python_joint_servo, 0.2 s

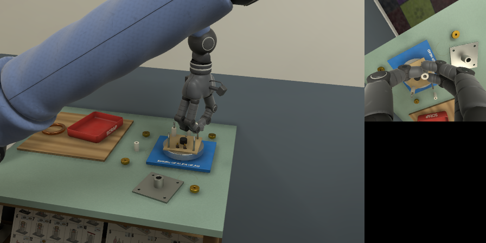R joints 28 129 -39 120 -68 26 -25, 358 -739 130, 0 0 -100, -62 78 0, 2, tips 0 -16 158, 15 2 157, -15 14 161. Torso joints 494. Base. Camera -599 -509 620, 89 -17 -43, -17 -98 4
arm.servo_j([0.490, 2.244, -0.679, 2.102, -1.183, 0.452, -0.434])
arm.gripper.move(0.002)
arm.move_thumb(0.000, -0.016, 0.158)
arm.move_index(0.015, 0.002, 0.157)
arm.move_middle(-0.015, 0.014, 0.161)
torso.move(0.494)
base.move(0.000, 0.000, 0.000)

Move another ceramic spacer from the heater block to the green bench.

arm.servo_j([0.566, 2.291, -0.759, 2.156, -1.171, 0.451, -0.409])
arm.gripper.move(0.000)
arm.move_thumb(0.000, -0.010, 0.155)
arm.move_index(0.015, 0.002, 0.156)
arm.move_middle(-0.015, 0.006, 0.156)
